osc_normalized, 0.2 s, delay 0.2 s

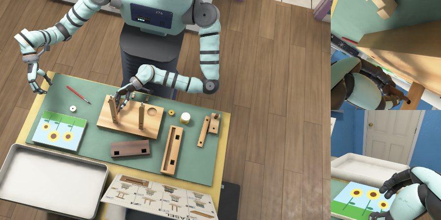R 514 -352 182, 19 59 -79, 98 -15 13, 33, tips 13 16 104, 20 62 105, 6 62 105. L 481 -54 83, 100 -4 -4, 6 91 41, 10, tips 13 -27 104, 20 -50 106, 5 -48 105. Base. Camera 999 161 1312, -41 -1 -91, -21 97 9

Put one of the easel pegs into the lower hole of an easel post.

[0.000, 0.000, 0.000, 0.000, 0.000, 0.000, 0.16, 0.000, 0.000, 0.000, 0.000, 0.000, 0.000, 0.000, 0.000, 0.000, 0.010, 0.003, 0.009, 0.003, -0.026, 0.000, 1.00, 0.000, 0.000, 0.000, 0.000, 0.000, 0.000, 0.000, 0.000, 0.000, 0.000, 0.000, 0.000]
